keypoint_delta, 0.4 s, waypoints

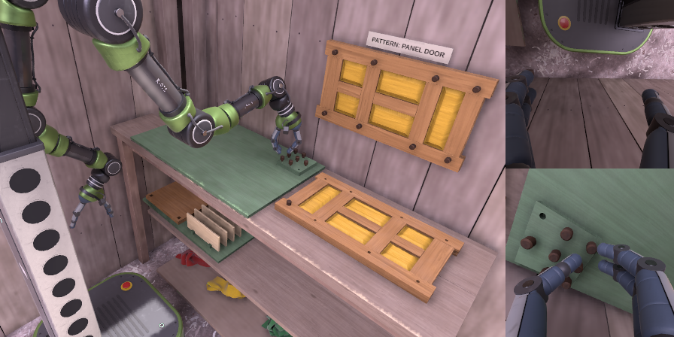R 148 646 1137, -3 100 1, -99 -3 10, 19, tips 0 -19 146, 12 18 147, -12 17 147. L -586 956 1066, -12 98 -13, -68 -17 -71, 126, tips 0 75 145, 12 -74 147, -12 -74 147. Base. Camera 1574, 3 54 84, 100 -5 0

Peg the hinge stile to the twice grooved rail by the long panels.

R501529499495500499504500499t500500500i500500500m500500500 L500500500 B500500500
